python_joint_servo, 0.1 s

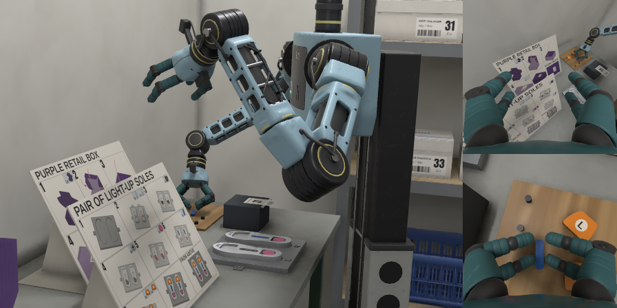R joints -6 65 -22 82 102 -60 -9, 357 -384 26, 6 51 -86, 99 -13 0, 13, tips 19 -15 109, 19 15 109, -19 15 109, -19 -15 109. L joints 18 47 17 134 94 -90 78, 412 198 454, 44 -69 -57, -85 -53 0, 85, tips 19 51 131, 19 -51 131, -19 -51 131, -19 51 131. Torso joints 835. Base. Camera 383 1582 592, -7 -98 -19, -100 6 3
right.servo_j([-0.107, 1.135, -0.387, 1.429, 1.780, -1.055, -0.158])
right.gripper.move(0.013)
right.move_thumb(0.019, -0.015, 0.109)
right.move_index(0.019, 0.015, 0.109)
right.move_middle(-0.019, 0.015, 0.109)
right.move_ring(-0.019, -0.015, 0.109)
left.servo_j([0.309, 0.819, 0.299, 2.337, 1.640, -1.579, 1.368])
left.gripper.move(0.085)
left.move_thumb(0.019, 0.051, 0.131)
left.move_index(0.019, -0.051, 0.131)
left.move_middle(-0.019, -0.051, 0.131)
left.move_ring(-0.019, 0.051, 0.131)
torso.move(0.835)
base.move(0.000, 0.000, 0.000)

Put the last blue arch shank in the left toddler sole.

right.servo_j([-0.088, 1.113, -0.403, 1.406, 1.758, -1.056, -0.159])
right.gripper.move(0.004)
right.move_thumb(0.019, -0.010, 0.109)
right.move_index(0.019, 0.010, 0.109)
right.move_middle(-0.019, 0.010, 0.109)
right.move_ring(-0.019, -0.010, 0.109)
left.gripper.move(0.086)
left.move_middle(-0.019, -0.052, 0.131)
